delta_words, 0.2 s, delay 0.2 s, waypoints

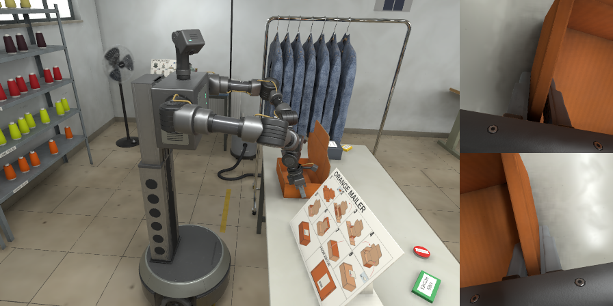R 357 771 1104, 37 93 0, 0 0 -100, 9. L 359 768 1350, 27 96 -1, 2 -1 -100, 16. Base. Camera 795, 1 45 89, 100 -2 0

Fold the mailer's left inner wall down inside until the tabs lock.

R right 2 down 8 away 1 tipright 2 close 9 L right 2 away 2 tipaway 1 close 8 B500500499
